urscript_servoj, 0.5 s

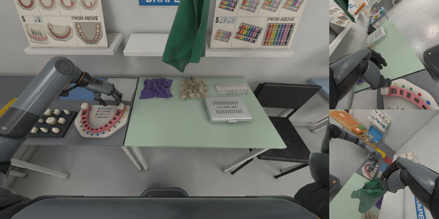R joints 112 45 -36 58 117 -110 -22, 525 -72 1458, -1 0 -100, 7 100 0, 0, tips 17 42 122, 24 56 124, 6 55 123, -14 43 57. L joints 19 59 -8 112 94 -85 -44, 507 259 981, 0 -1 -100, -20 98 0, 41, tips 16 -18 123, 26 -75 124, 6 -75 124, -13 -40 67. Torso joints 673. Base. Head 0 52. Camera 126 0 1420, 61 0 -79, 0 -100 0
servoj([1.9563, 0.7794, -0.6361, 1.0182, 2.0341, -1.9260, -0.3836]) # right
rq_move(255) # right
set_thumb([0.017, 0.042, 0.122]) # right
set_index([0.024, 0.056, 0.124]) # right
set_middle([0.006, 0.055, 0.123]) # right
set_ring([-0.014, 0.043, 0.057]) # right
servoj([0.3349, 1.0376, -0.1326, 1.9583, 1.6479, -1.4860, -0.7646]) # left
rq_move(146) # left
set_thumb([0.016, -0.018, 0.123]) # left
set_index([0.026, -0.075, 0.124]) # left
set_middle([0.006, -0.075, 0.124]) # left
set_ring([-0.013, -0.040, 0.067]) # left
set_torso([0.673])
set_base([0.000, 0.000, 0.0000])
set_head([0.0010, 0.9088])

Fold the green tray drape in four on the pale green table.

servoj([2.2264, 0.7045, -0.8711, 0.6247, 2.1254, -2.0015, -0.5399]) # right
set_thumb([0.019, 0.051, 0.118]) # right
set_index([0.023, 0.050, 0.122]) # right
set_middle([0.006, 0.051, 0.121]) # right
set_ring([-0.013, 0.042, 0.057]) # right
servoj([0.3332, 1.0390, -0.1296, 1.9610, 1.6496, -1.4864, -0.7637]) # left
set_thumb([0.017, -0.017, 0.123]) # left
set_middle([0.006, -0.076, 0.124]) # left
set_ring([-0.013, -0.041, 0.066]) # left
set_base([0.000, 0.000, 0.0003])
